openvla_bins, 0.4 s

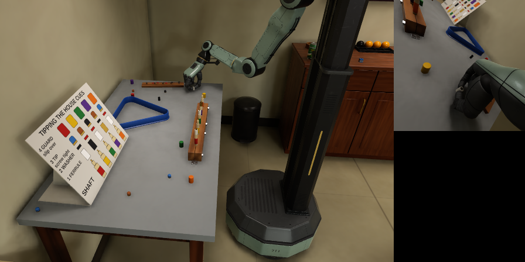R -24 -251 1748, -4 84 54, -81 29 -51, 0, tips 22 41 128, 25 68 130, 8 52 79, -13 50 71. Base. Camera 767, 1 -83 -55

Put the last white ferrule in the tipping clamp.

135 125 75 128 128 128 0 128 128 128 128 128 128 128 129 126 128 129 126 128 128 128
